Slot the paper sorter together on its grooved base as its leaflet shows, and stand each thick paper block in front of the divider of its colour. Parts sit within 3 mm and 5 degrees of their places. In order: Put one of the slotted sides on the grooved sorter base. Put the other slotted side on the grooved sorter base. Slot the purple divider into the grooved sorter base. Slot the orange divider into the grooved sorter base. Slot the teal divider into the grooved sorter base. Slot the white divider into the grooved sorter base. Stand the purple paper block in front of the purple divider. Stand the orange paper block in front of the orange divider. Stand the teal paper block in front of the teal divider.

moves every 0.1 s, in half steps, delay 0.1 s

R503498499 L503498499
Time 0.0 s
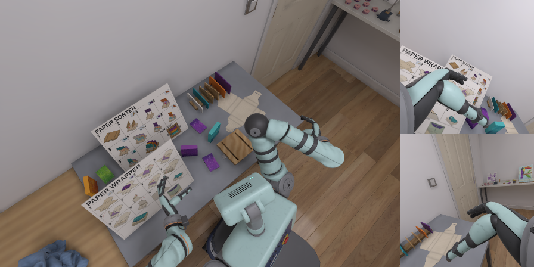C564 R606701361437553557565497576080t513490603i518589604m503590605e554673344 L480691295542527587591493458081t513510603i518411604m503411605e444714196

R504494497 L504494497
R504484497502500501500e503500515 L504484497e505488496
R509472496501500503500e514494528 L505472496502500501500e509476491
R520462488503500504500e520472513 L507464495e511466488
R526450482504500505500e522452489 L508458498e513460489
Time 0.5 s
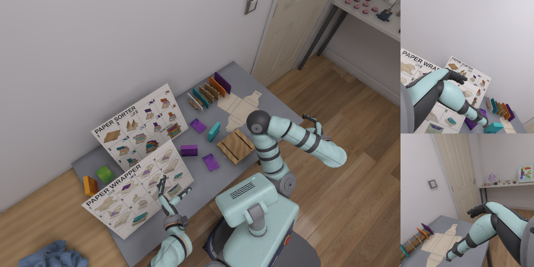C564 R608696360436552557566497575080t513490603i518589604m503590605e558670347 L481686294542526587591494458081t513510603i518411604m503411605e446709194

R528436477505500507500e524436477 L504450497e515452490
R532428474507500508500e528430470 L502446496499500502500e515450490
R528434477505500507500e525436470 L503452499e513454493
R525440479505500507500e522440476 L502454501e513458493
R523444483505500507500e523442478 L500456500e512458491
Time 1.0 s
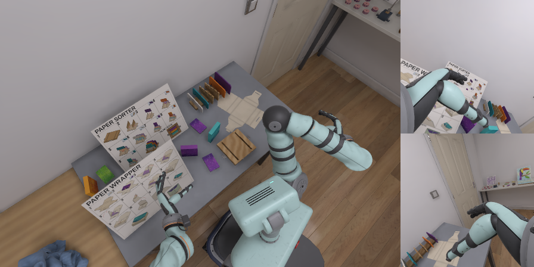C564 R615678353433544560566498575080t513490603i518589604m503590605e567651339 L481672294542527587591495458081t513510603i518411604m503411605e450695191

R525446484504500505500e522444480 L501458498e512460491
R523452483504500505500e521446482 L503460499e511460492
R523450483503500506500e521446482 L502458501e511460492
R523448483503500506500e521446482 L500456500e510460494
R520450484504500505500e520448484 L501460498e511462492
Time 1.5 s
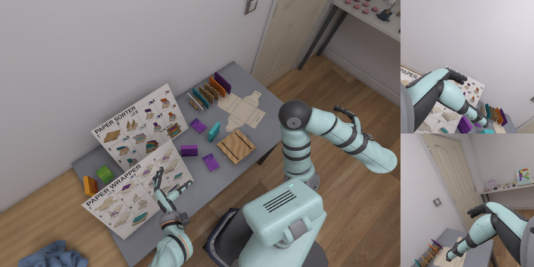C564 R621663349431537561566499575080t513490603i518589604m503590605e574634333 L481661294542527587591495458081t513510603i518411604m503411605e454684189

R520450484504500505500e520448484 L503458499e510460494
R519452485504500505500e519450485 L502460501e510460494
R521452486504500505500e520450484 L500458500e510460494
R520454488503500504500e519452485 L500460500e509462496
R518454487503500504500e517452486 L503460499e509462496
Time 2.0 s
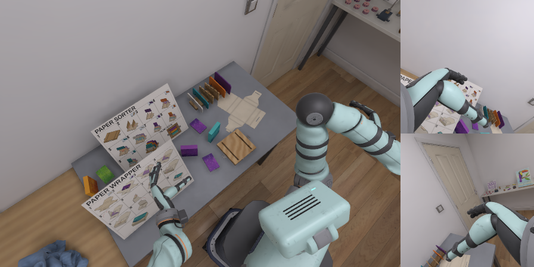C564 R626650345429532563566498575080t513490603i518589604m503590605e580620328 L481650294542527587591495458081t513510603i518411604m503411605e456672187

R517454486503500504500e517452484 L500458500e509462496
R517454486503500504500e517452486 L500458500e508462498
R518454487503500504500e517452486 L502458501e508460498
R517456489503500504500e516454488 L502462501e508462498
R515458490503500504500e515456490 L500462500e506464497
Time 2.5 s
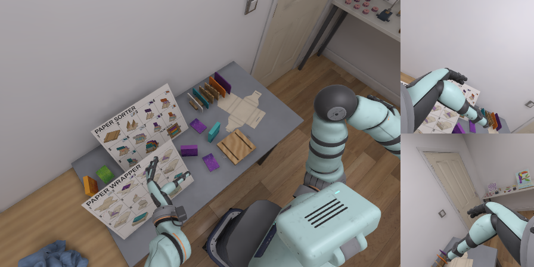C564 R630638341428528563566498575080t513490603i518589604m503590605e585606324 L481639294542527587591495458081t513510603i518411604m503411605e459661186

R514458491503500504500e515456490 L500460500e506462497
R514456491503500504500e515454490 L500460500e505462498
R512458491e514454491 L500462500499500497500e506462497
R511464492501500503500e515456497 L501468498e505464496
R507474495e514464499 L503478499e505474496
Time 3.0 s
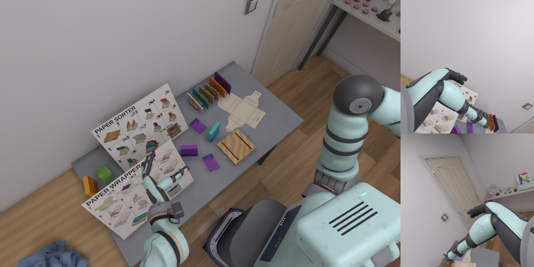C564 R633627339427525564566499575080t513490603i518589604m503590605e589594321 L480629294542527587591493458081t513510603i518411604m503411605e460651185

R506484497502500501500e507480499 L502486501e503484499
hold
L500496500
hold
hold
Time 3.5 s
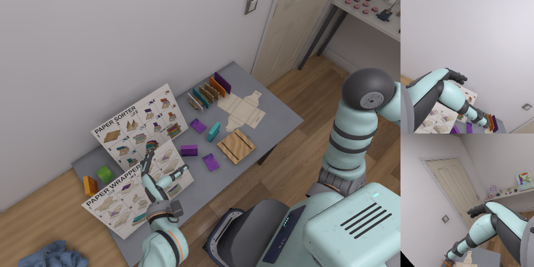C564 R633625339427525564566499575080t513490603i518589604m503590605e590591321 L480628295542527587591493458081t513510603i518411604m503411605e460649185

hold
R504496497 B500499501
B499492509
B499480521
B499468533
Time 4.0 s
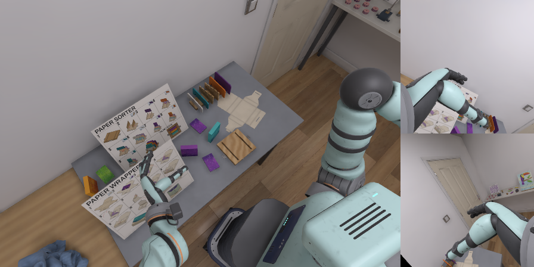C564 R631624341426524562564498577080t513490603i518589604m503590605e590591325 L479628293539526588592493461081t513510603i518411604m503411605e465649185

B498457543
B498448552
B498442559
B499439564
B499437565
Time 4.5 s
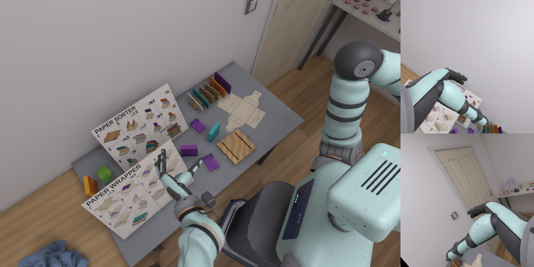C564 R630625376414524545546499589080t513490603i518589604m503590605e591591348 L491628297520527594598494481081t513510603i518411604m503411605e497649186

B499438564
B499443560
B499449553
B498457544
B498467534
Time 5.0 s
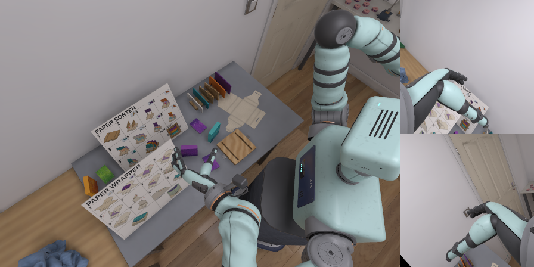C564 R617625409407524526526499596080t513490603i518589604m503590605e585591372 L499628302500527596600493502081t513510603i518411604m503411605e529649193

B499478522
B500491509
hold
hold
hold
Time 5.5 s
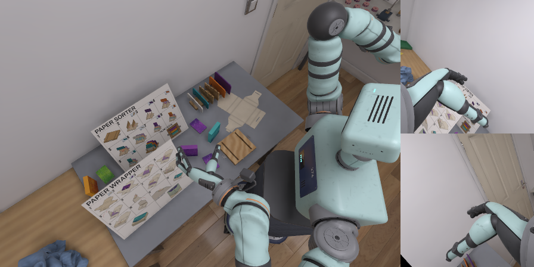C564 R613625412406524522522498597080t513490603i518589604m503590605e584591376 L499628300496527596600493506081t513510603i518411604m503411605e535649195

hold
hold
hold
hold
hold
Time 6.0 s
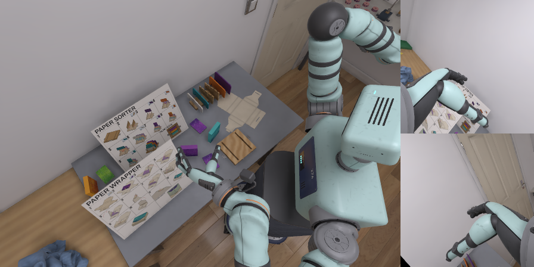C564 R614625413406524522522499597080t513490603i518589604m503590605e584591377 L500628302496527596600493506081t513510603i518411604m503411605e534649196

hold
E495507
E480530
E459561
E441586
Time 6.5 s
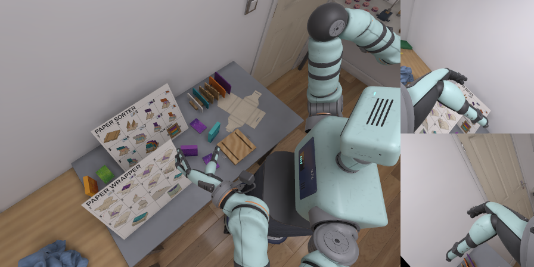C564 R613625412406524522522498597080t513490603i518589604m503590605e584591376 L499628301496527596600493506081t513510603i518411604m503411605e534649195

E436595
E445581
E466551
hold
hold
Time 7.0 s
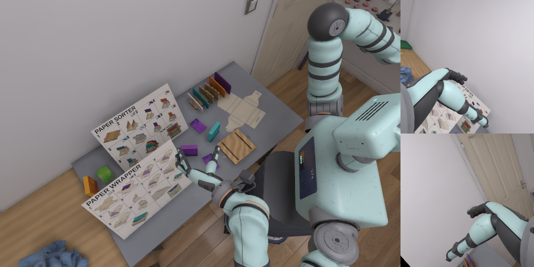C564 R614625413406524522522498597080t513490603i518589604m503590605e584591376 L499628301496527596600493506081t513510603i518411604m503411605e534649195

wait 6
Ri501500500m501500500
Ri502500500
Rm502500500
hold
hold
hold
hold
hold
R502496501501500498500
R498490506499502494500
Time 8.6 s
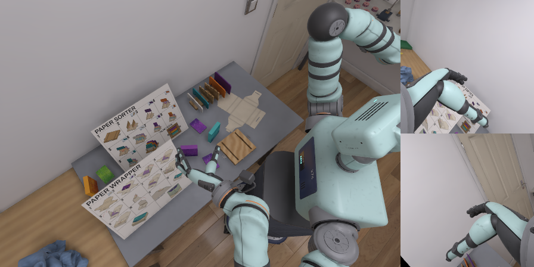C564 R613625413406525522522498597080t513490603i520589604m505590605e583591376 L499628301496527596600493506081t513510603i518411604m503411605e534649195

R493480512501504488500
R487470517502506481500
R476464522501508478500e440538507
R462458526502508474500e429552511
R446456531504506468500e421564510
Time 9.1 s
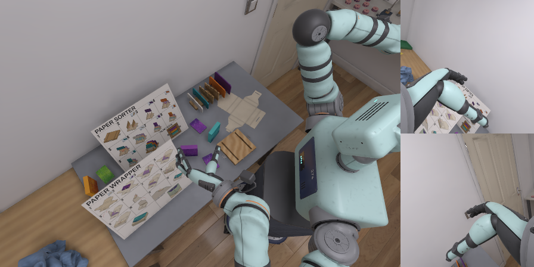C564 R609618417412539527527494596080t513490603i520589604m505590605e569600378 L500628301496527596600493506081t513510603i518411604m503411605e534649195

R426456537504504465500e416580511
R403462541504504462500e415598516
R378478548503502460500e417618517
R357502552502498458500e425634518
R340536554496496459500e438650518
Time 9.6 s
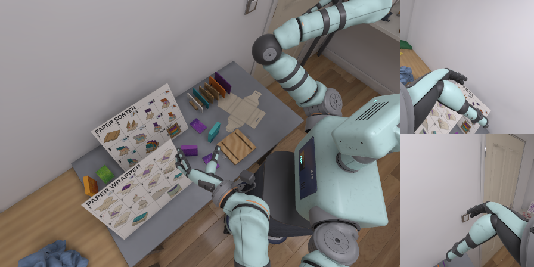C564 R583611430434569530525483595080t513490603i520589604m506590605e547629383 L499628301496527596600493506081t513510603i518411604m503411605e534649195

R328574557492494458500e454664518
R328616557486492459500e472672517
R337654554481498463500e493674512
R341678550477516475500e515672514
R347682539482536491500e530654510
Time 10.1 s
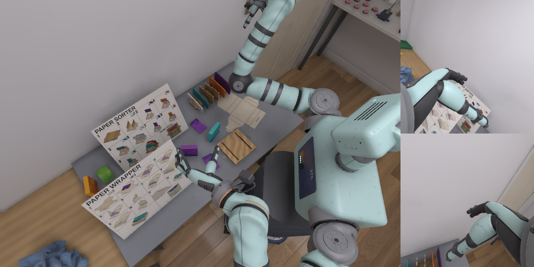C564 R537642446465592517518489598080t513490603i520589604m506590605e542675388 L499628301496527596600493506081t513510603i518411604m503411605e535649195

R361690527492548504500e539634502
R388702518500550507500e545618497
R420714509502548507500e552606495
R455714503505544506500e553592493
R484704498508536506500e554580491
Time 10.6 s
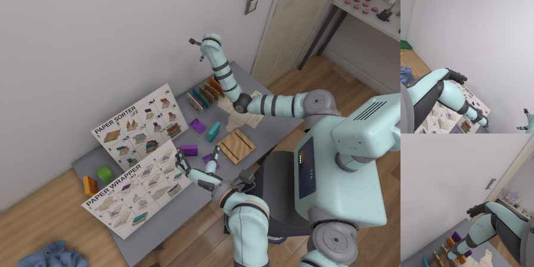C564 R506699453474593525558494581080t513490603i520589604m506590605e554706387 L499628301496527596600493506081t513510603i518411604m503411605e535649195

R505684494508530506500e552566492
R519658489506526505500e543552493
R526626489505520504500e535540494
R524588491505514504500e526528495
R518552493503508502500
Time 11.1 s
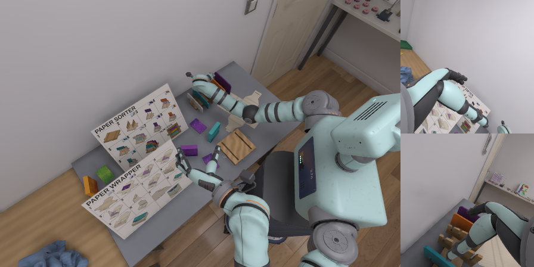C564 R509743452479590538577492563080t513490603i520589604m506590605e566720384 L499628301496527596600493506081t513510603i518411604m503411605e535649195

R510520497
R504502498500500500500
hold
hold
hold
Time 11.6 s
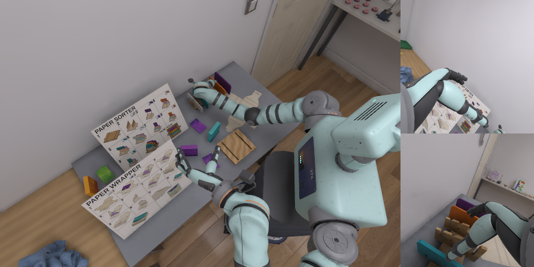C564 R511748451479590539579492561080t513490603i520589604m506590605e567721384 L499628301496527596600493506081t513510603i518411604m503411605e535649195

hold
hold
R503492500
hold
R503496500
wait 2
Rt500503501i500494501m500497500
Rt500508501i500488501m500491500
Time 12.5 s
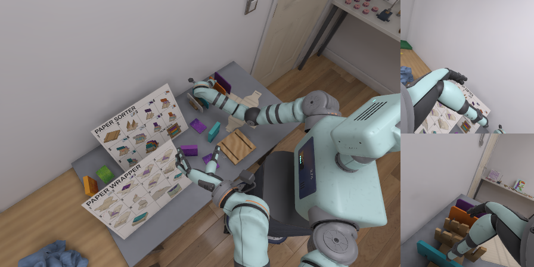C564 R511748451479590539579492561080t513490603i520588605m506589605e567721384 L499628301496527596600493506081t513510603i518411604m503411605e535649195

Rt500511501i500486501m500488500
Rt500512500i500488500m500488500
Rt500511500i500489500m500488500
Rt500511500i500489500m500488500
Rt500513500i500489500m500488500
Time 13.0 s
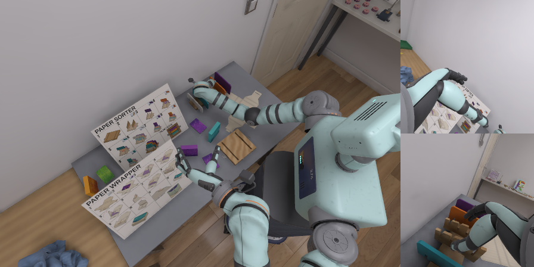C564 R511748451479590539579492561050t513506605i520568606m505571605e567721384 L499628301496527596600493506081t513510603i518411604m503411605e535649195

Rt500512500i500495500m500488500
Rt500510500i500494500m500495500
Rt500503500m500495500
Rt500503500
R503498500t500505499i500496499m500495499
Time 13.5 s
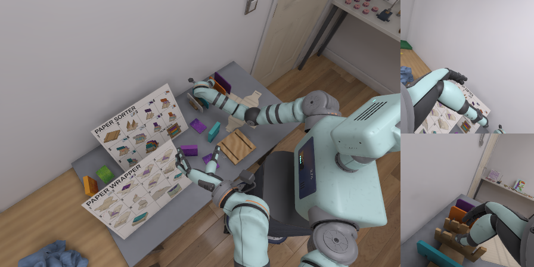C564 R511748451479590539579492561029t513518605i520559606m505560605e567721384 L499628301496527596600493506081t513510603i518411604m503411605e535649195

R504510501t500503500i500496500m500497500
R504526501t500504500i500495500m500495500
R503536500t500503500i500496500m500496500
R503542500t500504500i500495500m500495500
R503536500t500504500i500495500m500495500
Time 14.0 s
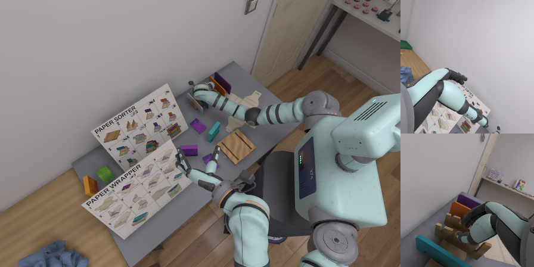C564 R511756451479590539579491561017t513523604i520553605m505554605e568722384 L499628301496527596600493506081t513510603i518411604m503411605e535649195

R503526500500500500500t500504500i500495500m500495500
R503514500t500504500i500494500m500495500
R503506500t500504500i500494500m500495500
Rt500504500i500494500m500495500
Rt500505500i500495500m500495500
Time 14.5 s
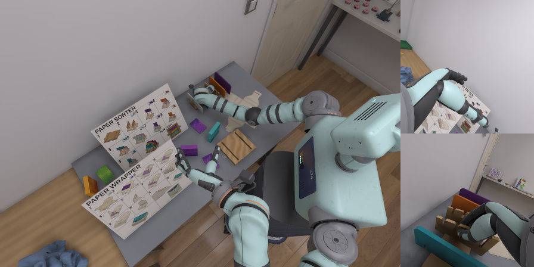C564 R511761451479590539579491561004t513529605i520545606m505546605e568722385 L499628301496527596600493506081t513510603i518411604m503411605e535649195

Rt500503499i500497499m500499499
Rt501511496i498494497m500496497
Rt502519492i497491495m499493495
Rt502522490i497491495m499492495
Rt502523490i498490495m499492496
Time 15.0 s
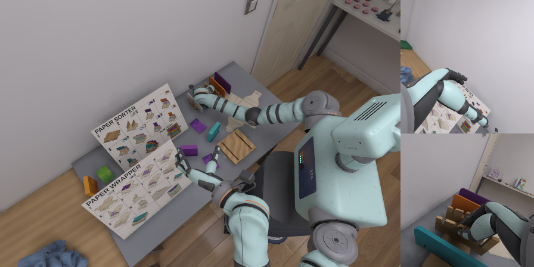C564 R511761451479590539579491561001t513530604i519544606m505544604e568722385 L499628301496527596600493506081t513510603i518411604m503411605e535649195

Rt502521491i498488495m499491496
Ri497487495
R501498498
hold
hold
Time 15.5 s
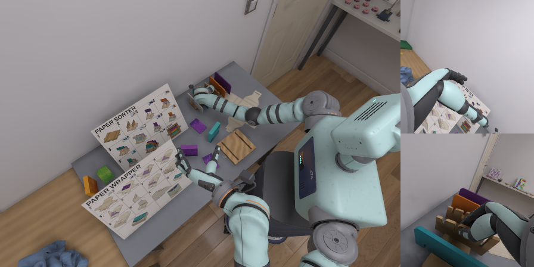C564 R511761451479590539579491561000t513531604i519544606m504544604e568722385 L499628301496527596600493506081t513510603i518411604m503411605e535649195

R503498500
hold
hold
hold
hold
Rt504521492
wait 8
R503482500
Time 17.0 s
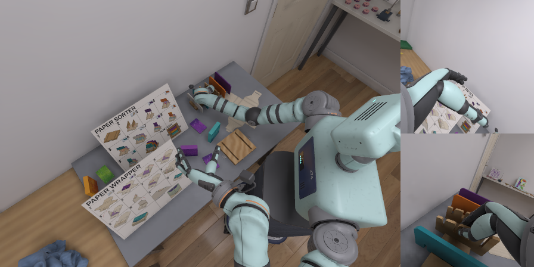C564 R511761451479590539578491561000t513531604i518544606m504544605e568722385 L499628301496527596600493506081t513510603i518411604m503411605e534649195

R503460500
R500434500
R501412498e490490500
R505400494500494500500
R509404489500488500500
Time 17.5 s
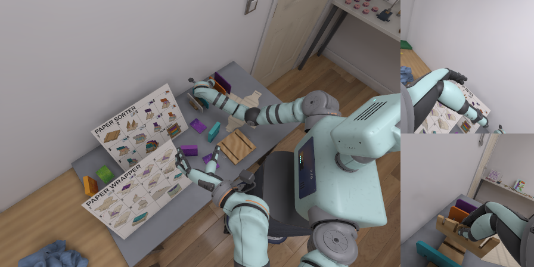C564 R511742451478590539577492563000t513531605i518544606m504543604e567722383 L499628301496527596600493506081t513510603i518411604m503411605e535649195

R511430479500478500500
R513460470501468498500
R518482466501464498500
R518492466500464500500
R517496465500464500500e550530503
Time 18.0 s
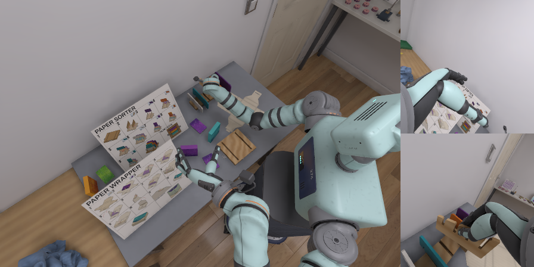C564 R514732442468590531556491582000t513531605i518544606m504543604e576729380 L499628301496527596600493506081t513510603i518411604m503411605e535649195

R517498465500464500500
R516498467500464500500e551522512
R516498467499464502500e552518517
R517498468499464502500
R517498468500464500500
